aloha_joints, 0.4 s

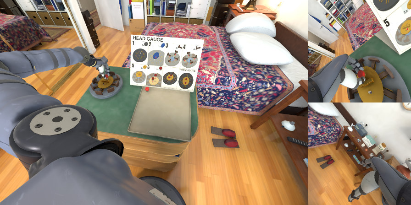R joints 113 43 -93 108 -106 103 -84, 539 -212 294, -1 0 -100, 80 -60 0, 96, tips 15 -12 123, 21 106 124, 4 106 125, -13 107 122, -28 104 102. L joints 69 103 -89 87 81 -36 23, 393 692 68, -1 0 -100, -86 -51 1, 18, tips 15 -31 124, 24 -63 126, 6 -64 125, -10 -41 56, -22 -42 51. Torso joints 596. Base. Camera 109 49 552, 49 41 -77, 64 -77 0
[1.207, 1.791, -1.559, 1.523, 1.415, -0.625, 0.405, 0.18, 0.015, -0.031, 0.124, 0.024, -0.063, 0.126, 0.006, -0.064, 0.125, -0.010, -0.041, 0.056, -0.022, -0.042, 0.051, 1.979, 0.743, -1.628, 1.883, -1.858, 1.803, -1.458, 1.00, 0.015, -0.012, 0.123, 0.021, 0.106, 0.124, 0.004, 0.106, 0.125, -0.013, 0.107, 0.122, -0.028, 0.104, 0.102, 0.596, 0.000, 0.000, 0.000]

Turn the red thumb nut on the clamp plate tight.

[1.320, 1.742, -1.656, 1.299, 2.091, -0.704, -0.637, 0.03, 0.016, -0.043, 0.120, 0.022, -0.054, 0.124, 0.006, -0.059, 0.124, -0.011, -0.043, 0.055, -0.022, -0.042, 0.051, 1.979, 0.741, -1.628, 1.881, -1.858, 1.803, -1.458, 1.00, 0.015, -0.012, 0.123, 0.021, 0.106, 0.124, 0.004, 0.106, 0.125, -0.013, 0.107, 0.122, -0.028, 0.104, 0.102, 0.596, 0.000, 0.000, 0.000]
